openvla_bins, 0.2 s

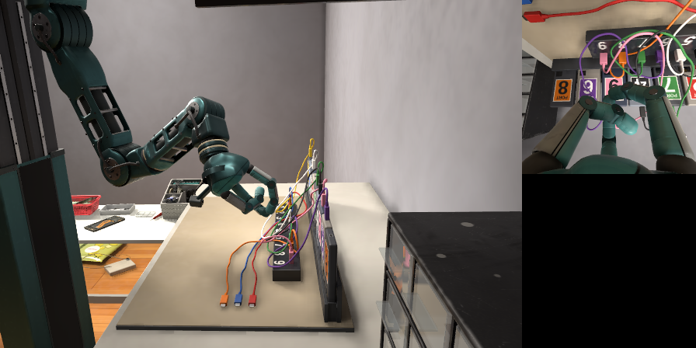R 15 81 812, 70 70 11, 46 -57 68, 13, tips 0 28 103, 7 4 141, -7 4 141. Base. Camera 436, -3 -96 -27

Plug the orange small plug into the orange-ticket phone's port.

121 136 120 110 113 145 20 128 128 127 129 129 129 127 128 130 128 128 128
